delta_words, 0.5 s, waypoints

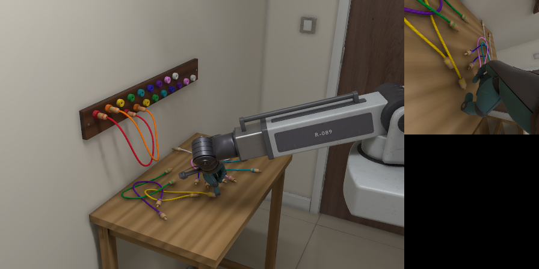R 58 752 1198, 38 92 -1, -14 7 99, 12, tips 17 26 104, 18 70 106, 7 36 86, -8 32 78, -18 32 70. Base. Camera 784, 0 42 91, 100 -1 0

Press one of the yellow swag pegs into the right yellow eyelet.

R left 5 down 3 away 4 tipaway 1 cw 6 tipright 10 close 3t500503499i500497499m500501500r500500499l500500500 B500500500
